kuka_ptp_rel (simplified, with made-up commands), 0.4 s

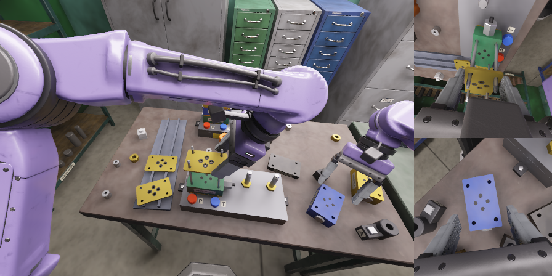R joints 148 75 31 109 -13 -119 104, 373 -340 67, -37 28 -88, 60 80 1, 78. L joints 136 0 73 92 -3 -130 33, 364 -7 178, 3 47 -88, -100 6 0, 61. Torso joints 642. Base. Camera 128 6 516, 67 5 -74, 8 -100 0

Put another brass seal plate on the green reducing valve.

R: PTP_REL {A1 0.08, A2 0.22, A3 -0.05, A4 0.19, A5 -0.18, A6 0.01, A7 0.08}
L: PTP_REL {A1 -6.75, A2 -0.64, A3 -1.41, A4 3.47, A5 -9.59, A6 6.81, A7 0.52}
L: GRIP(51.1)
SET_torso({t1 0.9})
